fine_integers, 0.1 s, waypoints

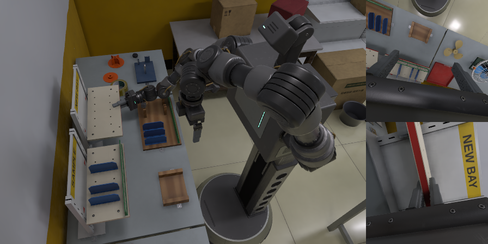R 604 -491 153, 98 21 1, -1 0 100, 12. L 386 31 552, 0 0 -100, 0 100 0, 110. Base. Camera 612 548 1287, -22 -57 -79, -94 33 3
60404,-49088,15254,10919,13517,13647,1179,38624,3091,55161,8,-31408,-8,11000,0,0,0

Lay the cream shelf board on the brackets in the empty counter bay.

60315,-49047,15294,10874,13483,13754,24,38567,3156,55173,5,-31414,-1,11000,-24,-1,-4
